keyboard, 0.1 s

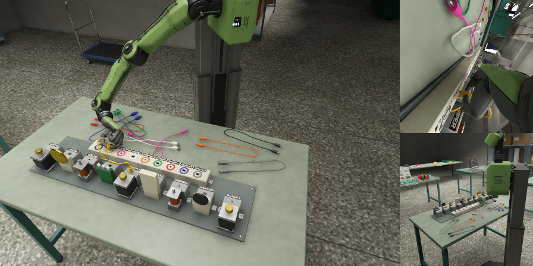R -395 734 744, -19 37 -91, 98 5 -19, 2, tips 17 33 107, 18 55 110, 7 45 63, -10 43 56. Base. Camera 796, -1 66 75, 100 1 0

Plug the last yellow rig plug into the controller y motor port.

> f3 x2
